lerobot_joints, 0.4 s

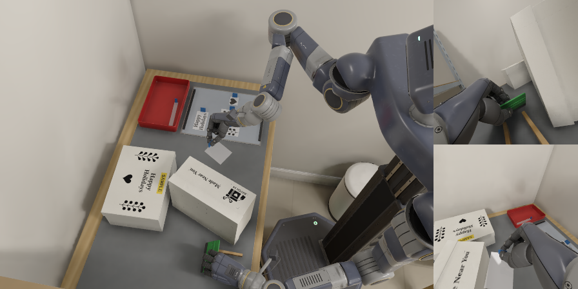R joints 67 90 -99 128 40 -82 143, 463 -257 236, 45 31 -84, 45 -89 -8, 0, tips 15 40 124, 17 53 126, 6 44 69, -10 41 61, -21 40 55. L joints -2 4 4 80 77 -46 -72, 527 56 49, 37 -54 -75, -69 38 -62, 4, tips 16 -37 124, 22 -55 126, 4 -56 125, -12 -53 120, -28 -51 109. Torso joints 675. Base. Camera 587 379 1209, -12 -53 -84, -98 21 1
{"right_j1.pos": 66.8, "right_j2.pos": 90.5, "right_j3.pos": -99.3, "right_j4.pos": 127.5, "right_j5.pos": 40.4, "right_j6.pos": -81.6, "right_j7.pos": 142.9, "right_grip.pos": 0, "right_thumb_x.pos": 14.9, "right_thumb_y.pos": 40.4, "right_thumb_z.pos": 124.1, "right_index_x.pos": 17.2, "right_index_y.pos": 52.9, "right_index_z.pos": 125.5, "right_middle_x.pos": 6.4, "right_middle_y.pos": 43.7, "right_middle_z.pos": 68.5, "right_ring_x.pos": -9.6, "right_ring_y.pos": 41.2, "right_ring_z.pos": 61.0, "right_little_x.pos": -21.3, "right_little_y.pos": 40.1, "right_little_z.pos": 55.1, "left_j1.pos": -1.6, "left_j2.pos": 3.7, "left_j3.pos": 4.4, "left_j4.pos": 80.1, "left_j5.pos": 77.1, "left_j6.pos": -45.5, "left_j7.pos": -71.9, "left_grip.pos": 4, "left_thumb_x.pos": 15.6, "left_thumb_y.pos": -36.9, "left_thumb_z.pos": 124.4, "left_index_x.pos": 21.6, "left_index_y.pos": -55.4, "left_index_z.pos": 125.6, "left_middle_x.pos": 4.5, "left_middle_y.pos": -55.5, "left_middle_z.pos": 125.0, "left_ring_x.pos": -12.4, "left_ring_y.pos": -53.5, "left_ring_z.pos": 120.3, "left_little_x.pos": -27.7, "left_little_y.pos": -50.5, "left_little_z.pos": 108.6, "t1.pos": 674.8, "forward.pos": 0.0, "left.pos": 0.0, "turn_left.pos": 0.0}

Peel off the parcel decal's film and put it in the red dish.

{"right_j1.pos": 78.3, "right_j2.pos": 89.5, "right_j3.pos": -102.8, "right_j4.pos": 117.6, "right_j5.pos": 39.7, "right_j6.pos": -69.1, "right_j7.pos": 133.8, "right_grip.pos": 0, "right_thumb_x.pos": 15.9, "right_thumb_y.pos": 44.1, "right_thumb_z.pos": 123.0, "right_index_x.pos": 16.6, "right_index_y.pos": 50.7, "right_index_z.pos": 123.8, "right_middle_x.pos": 6.4, "right_middle_y.pos": 43.7, "right_middle_z.pos": 68.4, "right_ring_x.pos": -9.8, "right_ring_y.pos": 41.3, "right_ring_z.pos": 61.2, "right_little_x.pos": -21.0, "right_little_y.pos": 40.1, "right_little_z.pos": 55.0, "left_j1.pos": -2.9, "left_j2.pos": -0.8, "left_j3.pos": 3.7, "left_j4.pos": 79.7, "left_j5.pos": 92.8, "left_j6.pos": -38.1, "left_j7.pos": -87.6, "left_grip.pos": 20, "left_thumb_x.pos": 15.5, "left_thumb_y.pos": -28.9, "left_thumb_z.pos": 124.3, "left_index_x.pos": 21.5, "left_index_y.pos": -64.5, "left_index_z.pos": 125.6, "left_middle_x.pos": 4.4, "left_middle_y.pos": -63.7, "left_middle_z.pos": 124.9, "left_ring_x.pos": -12.4, "left_ring_y.pos": -63.7, "left_ring_z.pos": 121.2, "left_little_x.pos": -28.0, "left_little_y.pos": -64.0, "left_little_z.pos": 109.0, "t1.pos": 673.0, "forward.pos": -0.1, "left.pos": -0.2, "turn_left.pos": 0.0}
